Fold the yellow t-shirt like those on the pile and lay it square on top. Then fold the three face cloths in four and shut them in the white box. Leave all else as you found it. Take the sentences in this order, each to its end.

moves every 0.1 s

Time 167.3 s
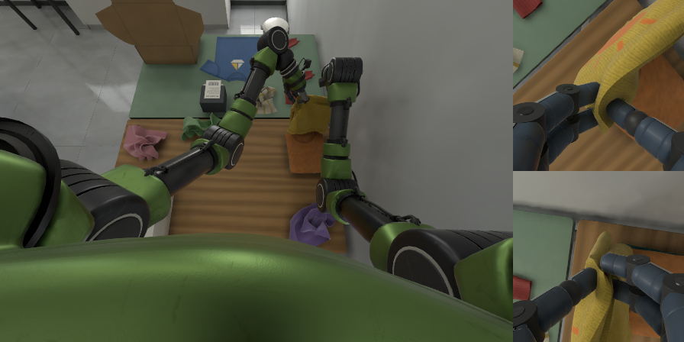C569 R575659389530595511524504403001t500493644i512510646m488512646e560643287 L541659388528595510567488427002t500514644i512495647m488495647e478627318

R496516509499501505500 L496515510500502506500
R498516505499501505500 L497516505500502506500
R499515499 L499515498500502505500
R500515492 L499515491
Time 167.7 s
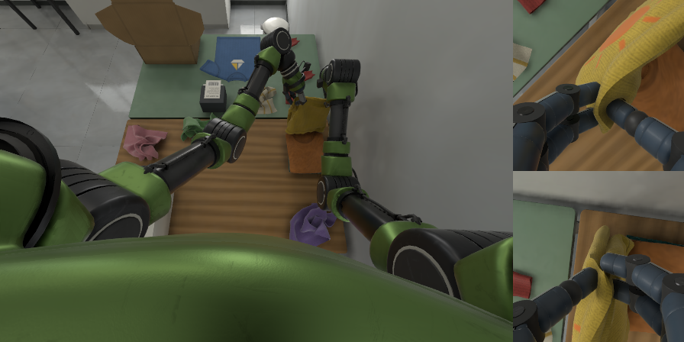C569 R574665392524597509523504403001t500493644i512510646m488513646e561642288 L540665390521597509566492425002t500514644i512495647m488495647e480624320

R500514485 L499514485500501501500
R500513480501500500500 L499513480500501500500
R500513478 L500513478500502500500
R500513478 L500513478
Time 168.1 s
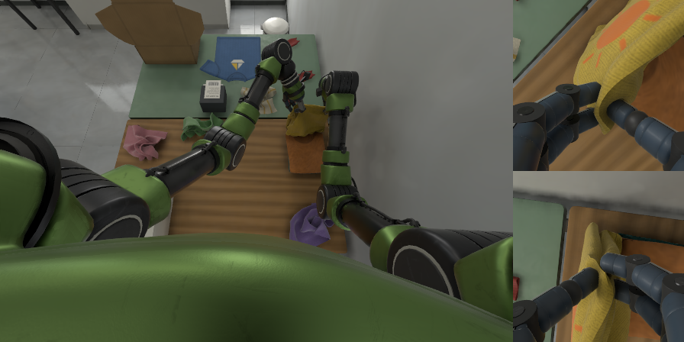C569 R574670386524597510523505403001t500493644i512510646m488513646e561646281 L540670385520598508565493424002t500514644i512495647m488495647e479628316

R500514479 L500513480
R500513481501499500500 L499513481499501500500
R500513481 L499513480499502501500
R500512480 L500512480
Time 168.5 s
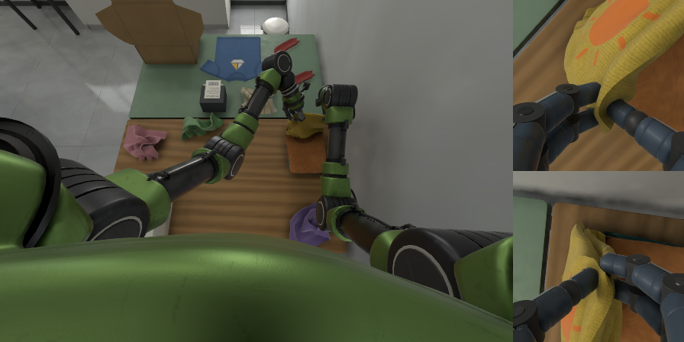C569 R574675379524596511524505403001t500493644i512510646m488513646e560649274 L541675378520598508564493423002t500514644i512495647m488495647e478633311

R500512480 L500512480499502500500
R500512480 L500512481499502500500
R500513481 L499513481499502500500
R500514481 L499513481499502500500
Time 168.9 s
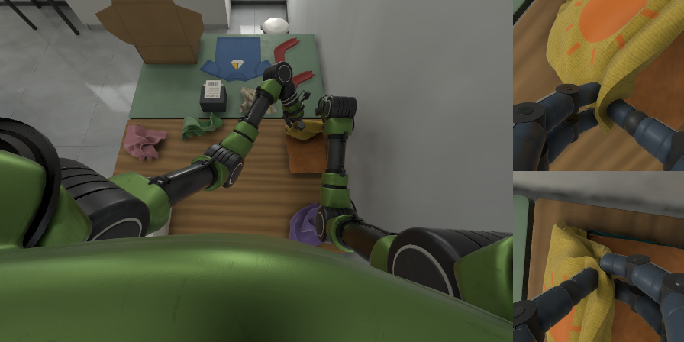C569 R574679373524596511524505403001t500493644i512510646m488513646e560651266 L541680372520598506562492422002t500514644i512495647m488495647e477636306

R500514481 L499514481498503500500
R499514481501501501500 L500513481498503500500
R499514482 L500514482498503500500
R500514482 L500514482499503500500
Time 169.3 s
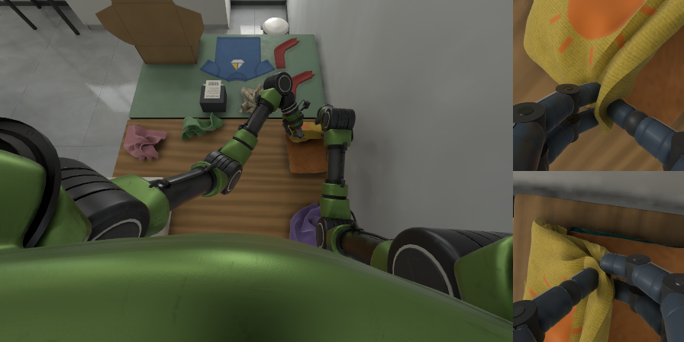C569 R574685366523597512523506403001t500493644i512510646m488513646e560653259 L541685365519598503560491420002t500514644i512495647m488495647e476639302

R500514482 L500514482499503500500
R500514481 L499514482498503501500
R500514481 L500513482498503501500
R500514481500499499500 L500514482498503501500
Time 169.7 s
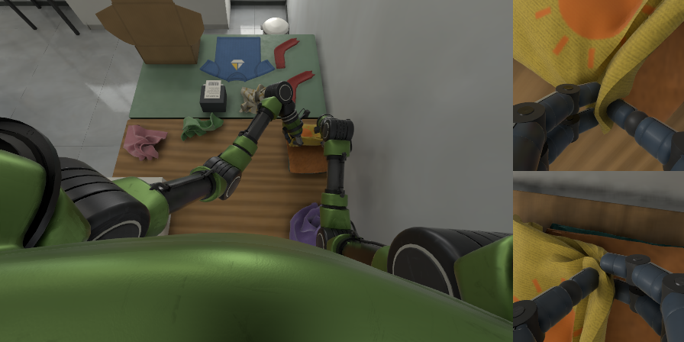C569 R574690360523597512523506403001t500493644i512510646m488513646e560654252 L541690359519598501557490418002t500514644i512495647m488495647e475641299

R500514482 L500514481498502501500
R500514482500498499500 L500513482497501502500
R500514481499497500500 L500513481496500502500
R501513481499497500500 L501513481496500502500
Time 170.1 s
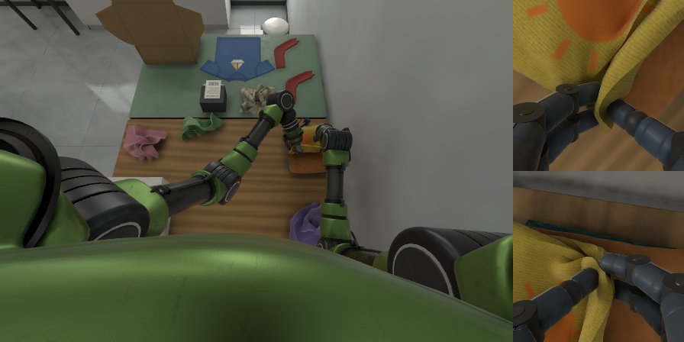C569 R574695354524596512526506404001t500493644i512510646m488513646e559654245 L542695353517599497556488418002t500514644i512495647m488496647e475643296

R501513481499497499500 L501513481497500502500
R501513482499497499500 L501513482497500503500
R501512483499497499500 L501511484497500502500
R501509486 L500509486497500502500
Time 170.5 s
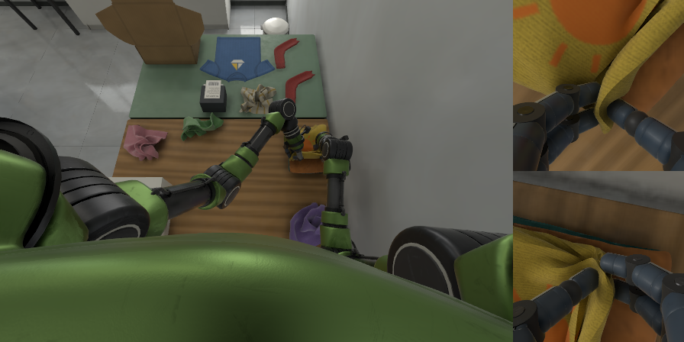C569 R575700348524596512529504405001t500493644i512510646m488513646e559654239 L542700347513599494556487418002t500514644i512495647m488495647e475644294

R501506490499499500500 L500506490
R500504494 L500504493
R500502496
hold
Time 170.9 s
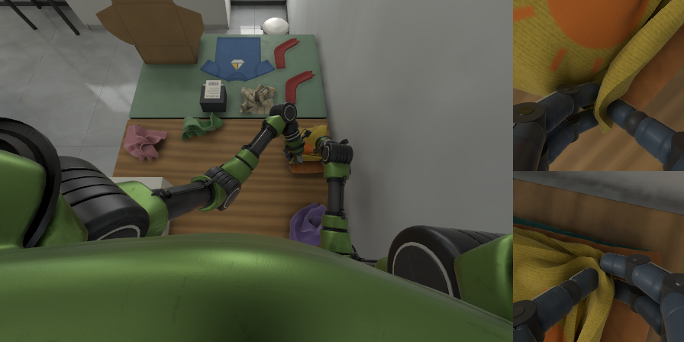C569 R575702346524597511530504405001t500493644i512510646m488513646e558654237 L542702344513599492556486419002t500514644i512495647m488495647e475644293

hold
hold
R500500498501500500500 L499500498501500500500
R500501497502500500500 L499501497502500500500
R499501495504500500500 L499502495505500500500
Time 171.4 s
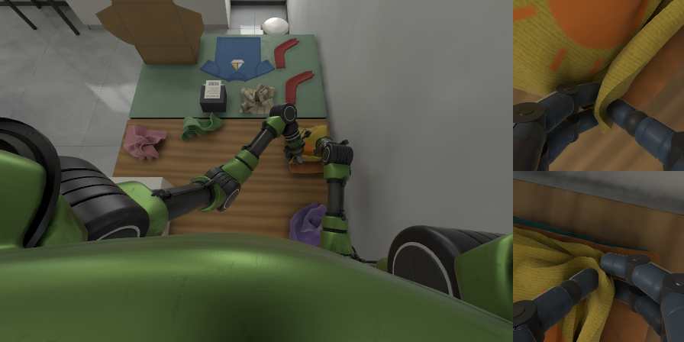C569 R575702345524596512530504405001t500493644i512510646m488513646e558654236 L542702344513599493557487419002t500514644i512495647m488495647e475645292

R499502494506500500500 L499502493508500500500
R500502492509500500500 L499503491512500500500
R500503490511500500500 L499503489515500500500
R500503489512500500500 L499503489517500501500
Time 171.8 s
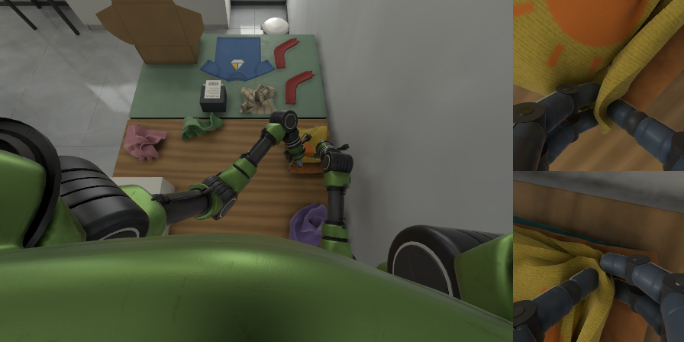C569 R575702343523595521531513406001t500493644i512510646m488513646e557654229 L542702342512599506557498418002t500514644i512495647m488495647e472648285

R500503489512500500500 L499503488517500501500
R500502490512500500500 L499503489517500501500
R500503491512500500500 L499503490517501500500
R500503491512500500500 L500503490517501500500
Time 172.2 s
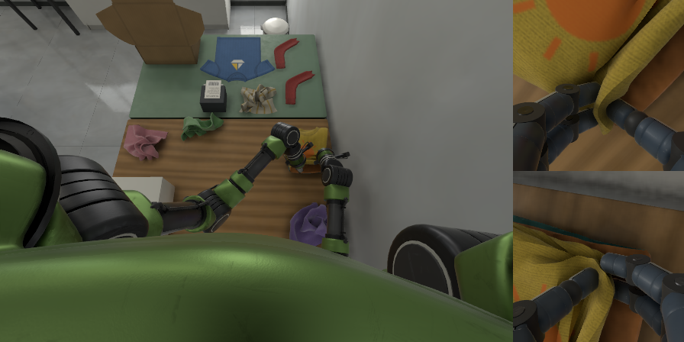C569 R576703341523591535531527409001t500493644i512510646m488512646e556652220 L542703340511596526557516419001t500514643i512495647m488495647e467651276

R499503491512500500500 L500502491517500500500
R499503492511500500500 L500502492515500500500
R500503493509500500500 L499502493513500500500t500472485
R500502495506500500500 L499502495509500500500
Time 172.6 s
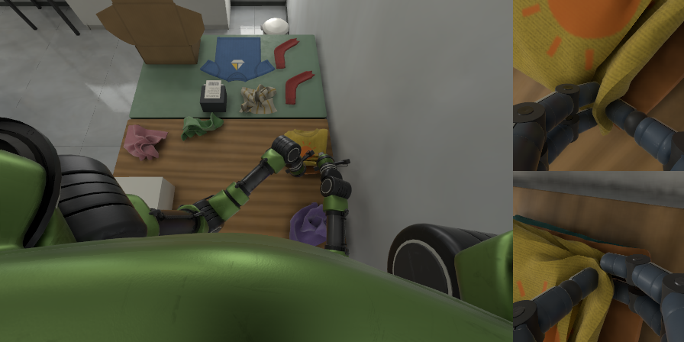C569 R576703339523585547531539413001t500493644i512510646m488512646e554650214 L543703338511589544557530423001t500513643i512495647m488495647e462653270

R500502497504500500500 L499501497506500500500
hold
hold
R500501499
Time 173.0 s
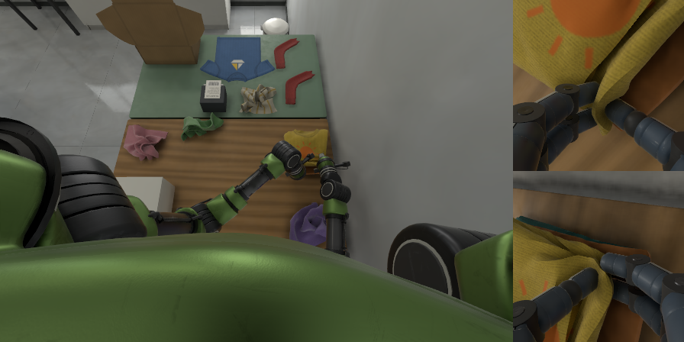C569 R576703339523584550531542415001t500493644i512510646m488512646e554649212 L543703337511587548557534425001t500513643i512494647m488495647e460653268

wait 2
Rt500528482i500476488m500477488 Lt500473485m500525485
Rt500519488i500484492m500484492 Lt500480491i500516490m500516490
Rt500501497i500498498m500498498 Lt500496499i500499497m500498497
Rt500488501i500509500m500508500 Lt500507502i500487499m500486499
Rt500486502i500511501m500510501 Lt500510503i500486500m500485500
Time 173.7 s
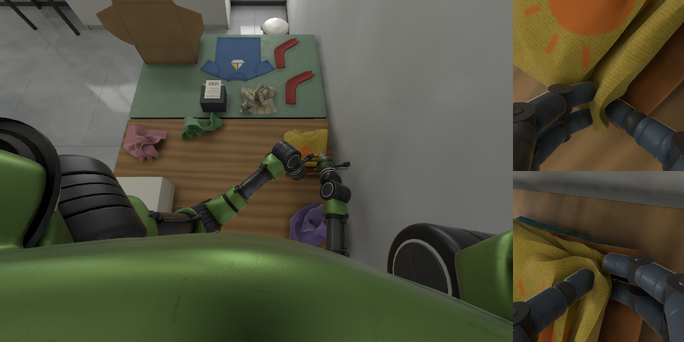C569 R576703338523584549531542415009t500487644i512514646m488512645e554649212 L542704337511587548557534425010t500515644i512488646m488488646e460653268

Rt500486502i500511501m500511502 Lt500511503i500486500m500486500
Rt500489502i500506501m500511503 Li500493500m500493500
Rt500497500i500502500m500511502 L500500499t500506501i500498500m500499500
Rt500501500i500499500m500510503 Lt500505501
Rt500504499i500498499m500503501 Lt500502500i500499500m500500501
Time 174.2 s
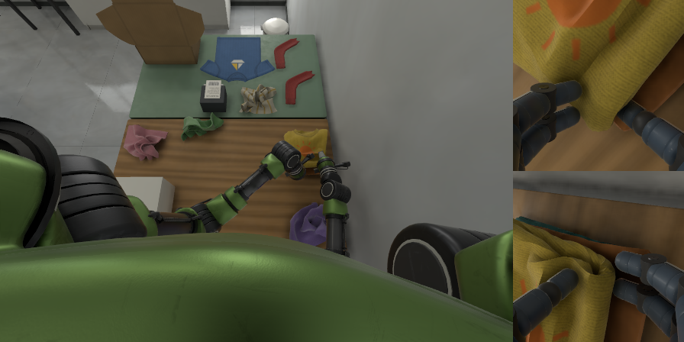C569 R576703338523584549531542415027t500476646i512522647m488518645e554649212 L543703337511587548557534425026t500522645i512479646m488479646e460653268

Rt500508498i500495499m500497500 L500500499t500495499i500502499m500502499
R499501496t500511496i500492497m500493498 L500500496t500491497i500505498m500505498
R499501492i500493498 L499500491t500489497i500507499m500507498
R500500486t500504499i500496499m500497500 L498500484t500496499i500503500m500503500
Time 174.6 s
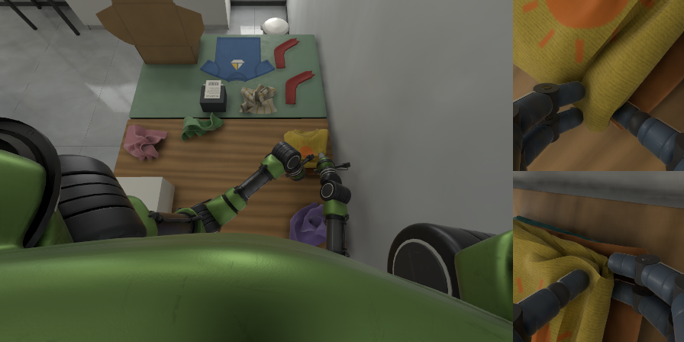C569 R575704337523584549531542414011t500486643i512515644m488513644e554649211 L542704336511587548557534425015t500515643i512483645m488482645e460654267

R500498481t500498501i500501501m500501501 L496498478t500502501i500499501m500499501
R499490480t500496502m500503502 L492490475t500502502i500499501m500499501
R497482482 L487481477
R496477490497498499500i500501501 L483478484498496499500
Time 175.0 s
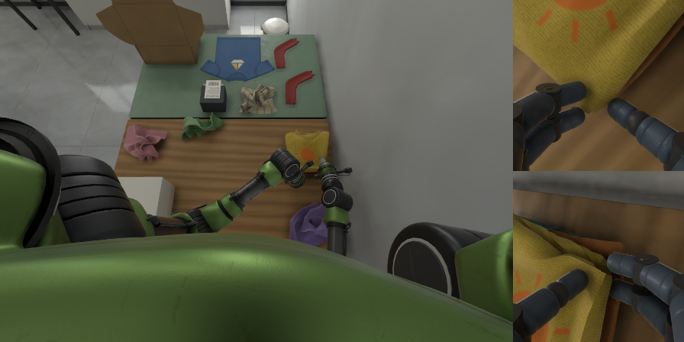C569 R575701331523584549531542415015t500483644i512515645m488514645e552646205 L540701328511587548557534425016t500516645i512483646m488482646e455654263

R494477497493496499500t500499501i500501501 L482480493495492498500t500506501i500497501m500497501
R493480503490494498500t500496501i500505501m500506501 L483484499493488498500
R492482506489494498500t500496501 L483487501492487497500
R490485508488494498500 L484488502492487497500m500499500
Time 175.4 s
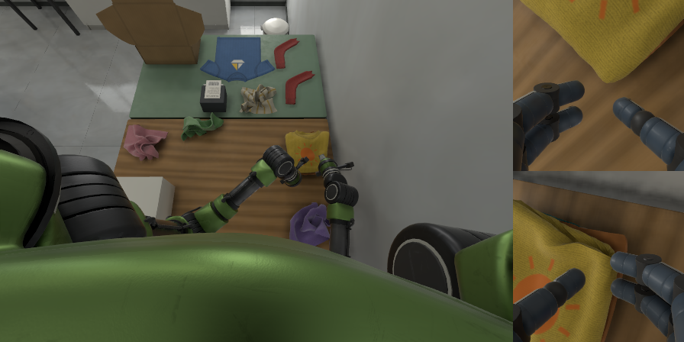C569 R573694331522588542537533413021t500480645i512519646m488518646e553647207 L534695327508590543566528430023t500521645i512480647m488480647e452654261

R489486508488494498500 L484489502493487497500
R487487508488494498500 L484490502493487497500
R487487508489494499500 L483491502493487497500
R485488507490492499500 L482492502492487497500
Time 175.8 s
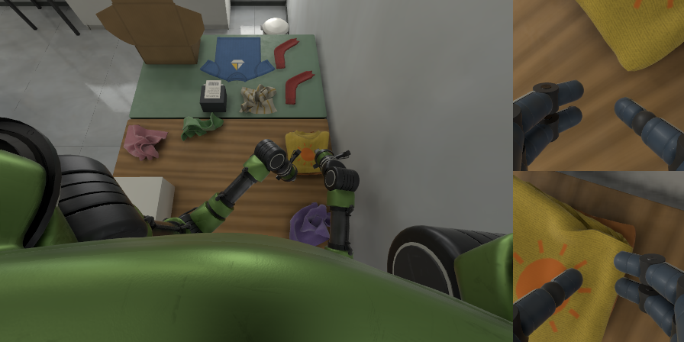C569 R569690334522593531544519412025t500479645i512521646m488520646e556650215 L529691327506593536577519439024t500521645i512480647m488480647e451654260

R484489506491491500500 L481492503492487497500
R482490506493489501500 L480493502492487497500
R481489506494489502500 L479493503493487497500
R480489505494488502500 L476493503494487498500
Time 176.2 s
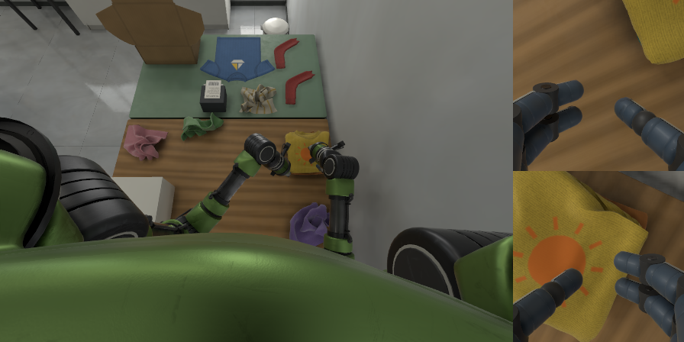C569 R563686336518595524554511417025t500479645i512521646m488520646e558652223 L522689328504596527587510451024t500521645i512480647m488480647e449654258

R478489505494488502500 L474492504494486499500
R476490505494488502500 L472492504495486499500
R474490505494488503500 L470493505495486499500
R473491505494488503500 L468493506495486499500
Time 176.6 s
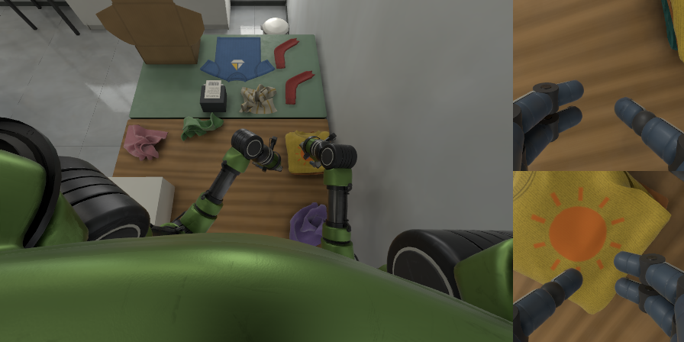C569 R555683338512597520565507425025t500479645i512521646m488520646e559654231 L512686330502598521594505466024t500521645i512480647m488480647e448654255

R472491505494488502500 L466493507495486499500
R469492505494489502500 L464493508495485500500
R468492504494489502500 L462494509495485500500
R466492505495489502500 L460494510495485500500
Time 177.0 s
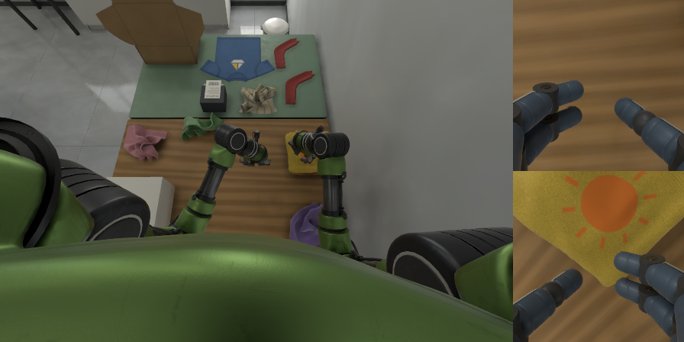C569 R544680340508599514575503434025t500479645i512521646m488520646e559654239 L500684333500599514598502483024t500521645i512480647m488480647e447654253

R465492505495488503500 L458495510494486499500
R463493505494488503500 L457495511494486499500
R462493504494488503500 L456495512495486499500
R460494504494488502500 L454495513495486500500
